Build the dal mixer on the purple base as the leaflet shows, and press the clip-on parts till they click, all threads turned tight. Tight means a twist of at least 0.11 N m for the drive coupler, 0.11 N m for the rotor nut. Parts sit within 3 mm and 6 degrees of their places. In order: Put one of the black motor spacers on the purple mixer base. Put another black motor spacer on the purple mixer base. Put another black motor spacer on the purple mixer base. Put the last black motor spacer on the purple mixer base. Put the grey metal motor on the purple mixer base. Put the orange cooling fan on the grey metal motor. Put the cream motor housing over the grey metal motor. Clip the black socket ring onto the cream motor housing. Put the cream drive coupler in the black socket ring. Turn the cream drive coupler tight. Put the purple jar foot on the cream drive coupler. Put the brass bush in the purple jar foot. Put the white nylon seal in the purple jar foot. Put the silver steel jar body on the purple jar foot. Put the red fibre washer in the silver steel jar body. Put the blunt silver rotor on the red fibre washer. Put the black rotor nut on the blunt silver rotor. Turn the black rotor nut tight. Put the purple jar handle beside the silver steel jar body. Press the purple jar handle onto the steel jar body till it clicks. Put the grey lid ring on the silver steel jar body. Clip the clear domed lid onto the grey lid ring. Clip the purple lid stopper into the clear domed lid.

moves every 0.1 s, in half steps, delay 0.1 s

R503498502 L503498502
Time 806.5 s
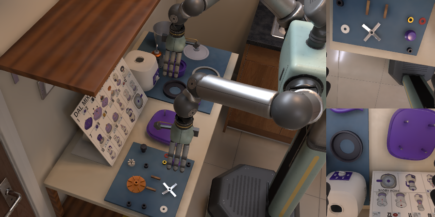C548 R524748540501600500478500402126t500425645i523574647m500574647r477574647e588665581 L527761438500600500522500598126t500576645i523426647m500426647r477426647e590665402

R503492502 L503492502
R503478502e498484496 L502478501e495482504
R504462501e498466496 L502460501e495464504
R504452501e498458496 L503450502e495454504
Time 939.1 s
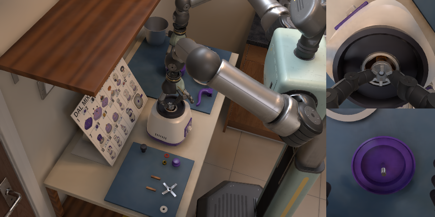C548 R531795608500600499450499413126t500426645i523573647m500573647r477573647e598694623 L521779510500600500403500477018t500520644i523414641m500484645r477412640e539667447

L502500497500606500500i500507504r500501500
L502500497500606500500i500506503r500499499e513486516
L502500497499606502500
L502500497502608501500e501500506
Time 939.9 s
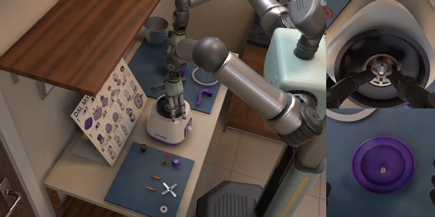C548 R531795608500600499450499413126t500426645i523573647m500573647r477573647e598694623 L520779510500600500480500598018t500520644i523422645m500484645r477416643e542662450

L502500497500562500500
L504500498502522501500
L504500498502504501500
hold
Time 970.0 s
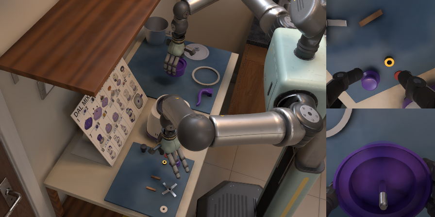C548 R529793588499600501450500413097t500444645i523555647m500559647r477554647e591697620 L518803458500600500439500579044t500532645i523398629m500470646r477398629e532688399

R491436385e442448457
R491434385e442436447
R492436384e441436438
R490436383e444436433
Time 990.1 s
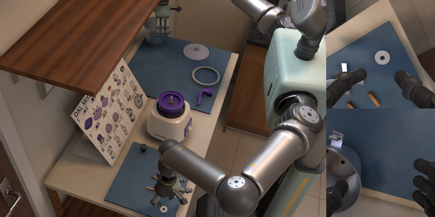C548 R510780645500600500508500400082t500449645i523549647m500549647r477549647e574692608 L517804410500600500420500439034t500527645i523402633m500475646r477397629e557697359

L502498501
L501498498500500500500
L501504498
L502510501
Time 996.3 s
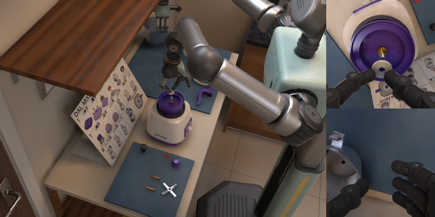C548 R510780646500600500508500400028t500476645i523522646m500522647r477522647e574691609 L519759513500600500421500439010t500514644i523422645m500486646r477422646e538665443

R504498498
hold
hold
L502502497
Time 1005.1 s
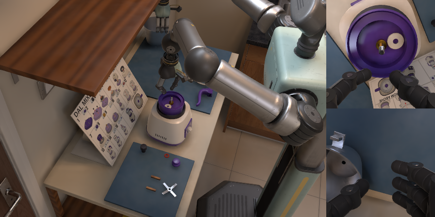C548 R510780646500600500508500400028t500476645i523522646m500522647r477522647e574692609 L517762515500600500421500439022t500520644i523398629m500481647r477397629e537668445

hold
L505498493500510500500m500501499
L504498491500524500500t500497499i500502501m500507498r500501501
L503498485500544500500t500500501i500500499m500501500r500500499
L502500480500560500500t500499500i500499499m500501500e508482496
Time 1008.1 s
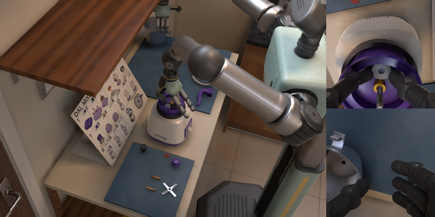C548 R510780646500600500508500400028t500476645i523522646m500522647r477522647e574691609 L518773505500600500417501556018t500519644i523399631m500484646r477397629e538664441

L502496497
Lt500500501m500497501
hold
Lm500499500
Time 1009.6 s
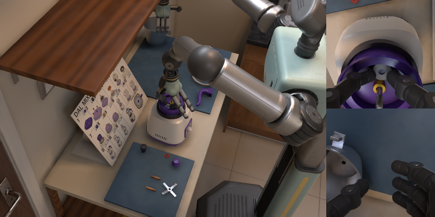C548 R510780646500600500508500400028t500476645i523522646m500522647r477522647e574692609 L518773505500600499417501556013t500517645i523401633m500486645r477398630e538664441

Li500496496
Lm500495502
Lm500495503
hold
Li500496496m500494503
Lt500498500m500497502
L502504497t500496500m500502501
L502502497
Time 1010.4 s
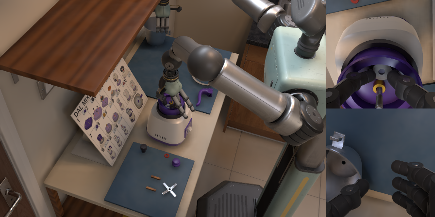C548 R510780646500600500508500400028t500476645i523522646m500522647r477522647e574692609 L518773505501600499417501556012t500517645i523402633m500486645r477398629e538664441

Lt500496500m500502501
L501502498t500498500m500503501
Lt500501500m500503501
Lm500503501
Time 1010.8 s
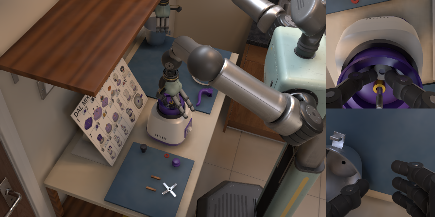C548 R510780646500600500508500400028t500476645i523522646m500522647r477522647e574692609 L518773505501600499417501556007t500514645i523402633m500490646r477398629e538664441

L502502497m500503501
L502500497m500503501
Lt500499500m500499501
Lt500495498i500497497m500503498r500502501
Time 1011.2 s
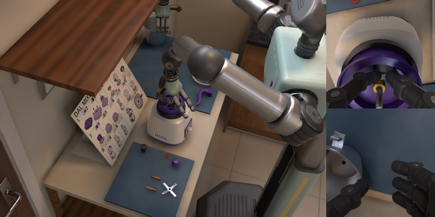C548 R510780646500600500508500400028t500476645i523522646m500522647r477522647e574692609 L518773505501600499417501556003t500516645i523402633m500495646r477398629e538664441

L502502497t500492497i500501500m500507496r500506505
Li500504503r500506505
Li500504503m500505498r500506505
Li500503502r500506505
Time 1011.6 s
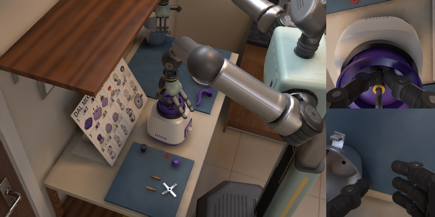C548 R510780646500600500508500400028t500476645i523522646m500522647r477522647e574691609 L518773505501600499417501556000t500511644i523407637m500497644r477403634e538664441

Lt500500501i500489491m500499502r500494495
Lt500498501
Lm500499502
Lt500496500
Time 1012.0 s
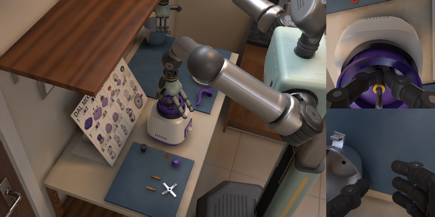C548 R510780646500600500508500400028t500476645i523522646m500522647r477522647e574691609 L518773505500600500417501556000t500512645i523402633m500497645r477400631e538664441

L502504497t500495500
Lt500495500
Lt500497499m500502500
L504506498t500494497i500501500m500508497r500504503
L506506499t500492496i500505504m500510496r500506505
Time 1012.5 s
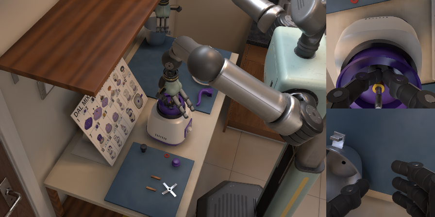C548 R510780646500600500508500400028t500476645i523522646m500522647r477522647e574692609 L517773505500600500417500556000t500510646i523400632m500496646r477399630e538664441

Li500507505r500506505
L504504501t500493497i500506504r500506505
L504504501i500503502r500506505
Li500501500r500507505
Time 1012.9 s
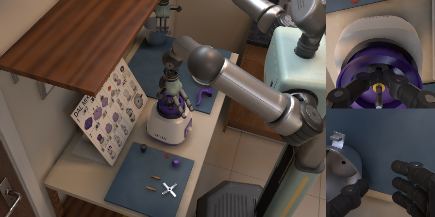C548 R510780646500600500508500400028t500476645i523522646m500522647r477522647e574692609 L518773505500600500417501556000t500510645i523412641m500497646r477406636e538664442

L504502498r500507504
L504498498r500506504
L504496498r500506504
Li500496497r500506503
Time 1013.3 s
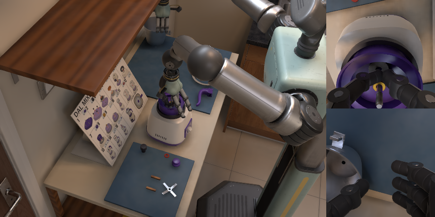C548 R510780646500600500508500400028t500476645i523522646m500522647r477522647e574692609 L518773505501600499417501556000t500510645i523416643m500497646r477413641e538664442

Lr500503502
Lr500501501
Lr500502501
Li500495497r500499499
Li500497498m500509496r500497498
Lt500497498i500495497m500503498r500491495
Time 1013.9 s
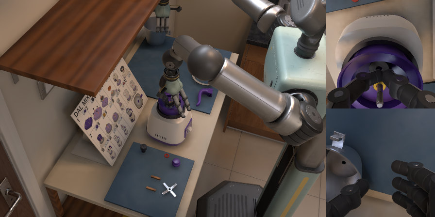C548 R510780646500600500508500400028t500476645i523522646m500522647r477522647e574691609 L518773505501600499417501556000t500510645i523416643m500497646r477418644e539664442

L502496497500498500500t500505499i500491494m500492500r500488492
L503496495500488500500t500509500i500485489m500486501r500490493
L505496493502480501500i500489491m500487501
L506498492502476501500i500494495r500494496
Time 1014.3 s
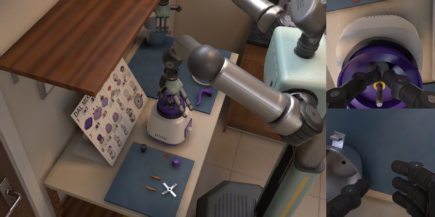C548 R510780646500600500508500400028t500476645i523522646m500522647r477522647e574691609 L518772505501600499415501553005t500513645i523407637m500491646r477407638e538664441

L506498492500476500500i500494495m500497500
L503498495500482500500r500496496
L502498497500488500500r500494494
hold
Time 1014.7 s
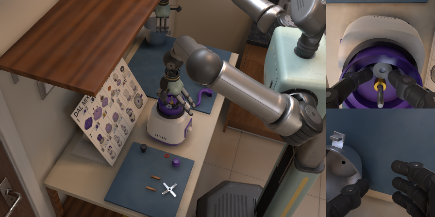C548 R510780646500600500508500400028t500476645i523522646m500522647r477522647e574691609 L519772504500600500407500537018t500519645i523398629m500483647r477402633e537665439

Lr500496497
hold
hold
L502500497
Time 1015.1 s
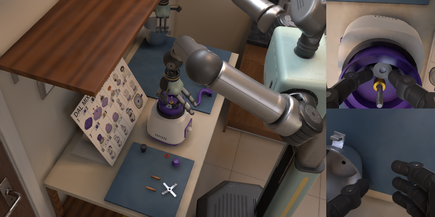C548 R510780646500600500508500400028t500476645i523522646m500522647r477522647e574691609 L519772504500600500407501536018t500519645i523397629m500483647r477397629e537665439

hold
L502502497
L501502498
L503504500
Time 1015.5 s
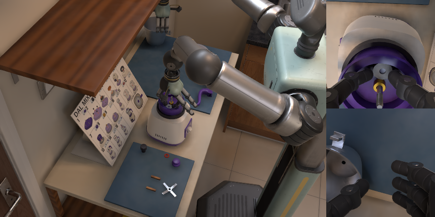C548 R510780646500600500508500400028t500476645i523522646m500522647r477522647e574691609 L519773504500600500407500536018t500519645i523397629m500483647r477397629e537665439

L504504498
L502504497
L502504497
hold
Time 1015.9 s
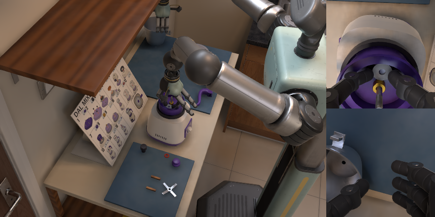C548 R510780646500600500508500400028t500476645i523522646m500522647r477522647e574691609 L519774504500600500407500536017t500518645i523397629m500484647r477397629e537666439

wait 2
L502502497t500496500
Lt500495500
hold
Lt500495500
Lt500495500
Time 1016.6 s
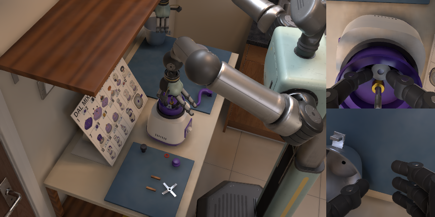C548 R510780646500600500508500400028t500476645i523522646m500522647r477522647e574692609 L519774504500600500407500536015t500515645i523397629m500482647r477397629e537666440

Lt500494500
Lt500494500
L503502495t500493500
L502502497t500497499
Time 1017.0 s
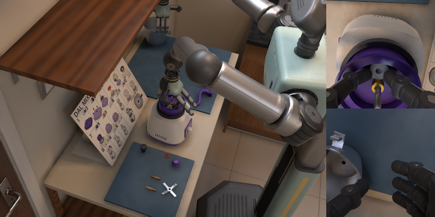C548 R510780646500600500508500400028t500476645i523522646m500522647r477522647e574692609 L519773504500600500407500536012t500512646i523397629m500482647r477397629e537666439

L502502497t500496498i500501501m500507498r500502501
Lt500494497i500505504m500512496r500505504
Li500508506r500506505
Lm500512496r500506505
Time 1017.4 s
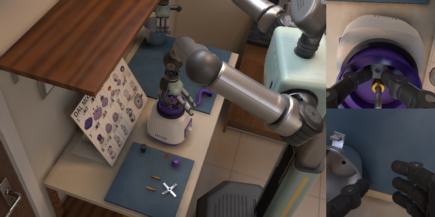C548 R510780646500600500508500400028t500476645i523522646m500522647r477522647e574692609 L519773504500600500407500536010t500509645i523402633m500482647r477401632e537666439

Li500506505r500506505
Li500507504r500507505
Li500507504r500507504
Li500507504r500507504
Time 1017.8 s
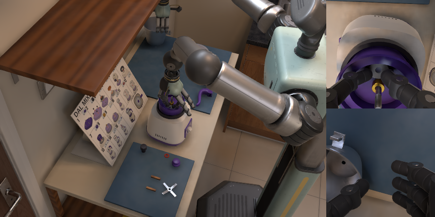C548 R510780646500600500508500400028t500476645i523522646m500522647r477522647e574692609 L519773504500600500407500536010t500509645i523411639m500482647r477410639e537666439

Li500507504r500507504
L502500497i500507504r500507504
L504498498i500507504r500507504
L504496498i500506503r500506503
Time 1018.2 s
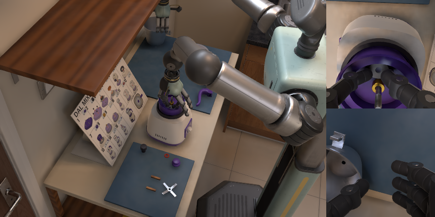C548 R510780646500600500508500400028t500476645i523522646m500522647r477522647e574692609 L519773504500600500407501536010t500510645i523418643m500482647r477418643e537666439

L503490500
L501484498
L501482498
L502480497
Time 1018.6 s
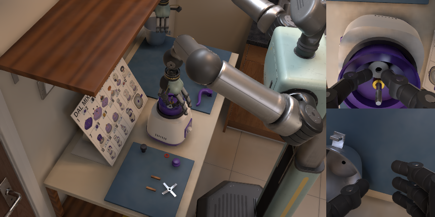C548 R510780646500600500508500400028t500476645i523522646m500522647r477522647e574691609 L519771505501600500407501536010t500510645i523422645m500482647r477421645e537665439

L502474497
L502466497
L504460498
L503456500
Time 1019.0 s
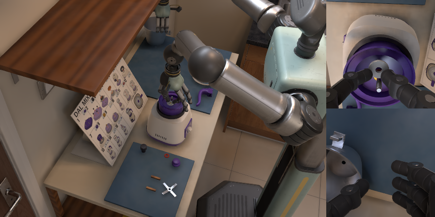C548 R510780646500600500508500400028t500476645i523522646m500522647r477522647e574691609 L519764505500600500407500536010t500510645i523422645m500482647r477421645e539661438

L505466506
L509480519
L514492529
L514496532
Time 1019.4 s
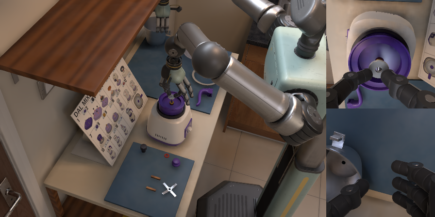C548 R510780646500600500508500400028t500476645i523522646m500522647r477522647e574692609 L520759509500600500407500536010t500510645i523422645m500482647r477421645e541659441

L511498525
L510500514
L505498506
L503498500
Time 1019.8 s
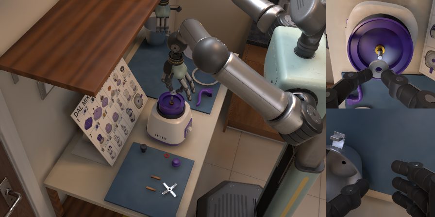C548 R510780646500600500508500400028t500476645i523522646m500522647r477522647e574691609 L522759513500600500407501536010t500510645i523422645m500482647r477421645e542659444

hold
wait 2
L502500497
L500502493
L500506490
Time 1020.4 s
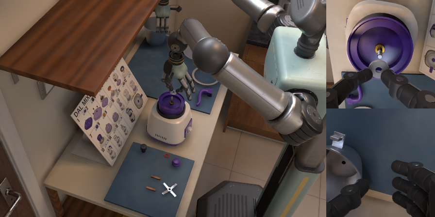C548 R510780646500600500508500400028t500476645i523522646m500522647r477522647e574691609 L522759513500600500407501536010t500510645i523422645m500482647r477421645e542659444

L498506489
L498506489
L500508490
L501508491
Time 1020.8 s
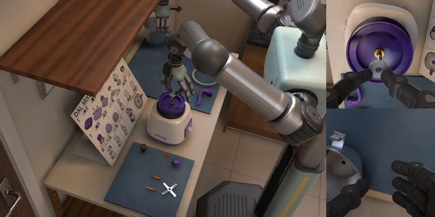C548 R510780646500600500508500400028t500476645i523522646m500522647r477522647e574691609 L521761511500600500407500536010t500510645i523422645m500482647r477421645e541660443

L500508493
L502510494
L502510497
L502506497
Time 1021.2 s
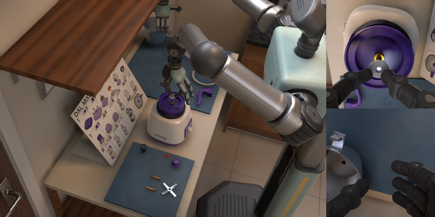C548 R510780646500600500508500400028t500476645i523522646m500522647r477522647e574691609 L521763510500600500407500536010t500509645i523422645m500482647r477421645e540661443

L502498497
hold
hold
hold
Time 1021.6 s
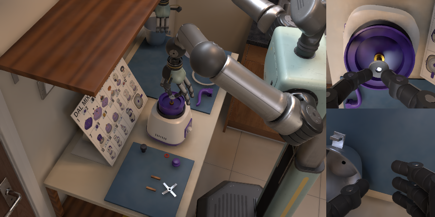C548 R510780646500600500508500400028t500476645i523522646m500522647r477522647e574692609 L521763510501600500407501536010t500510645i523422645m500482647r477421645e540661443

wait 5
L501500498
L501502498
hold
hold
L502504497
hold
hold
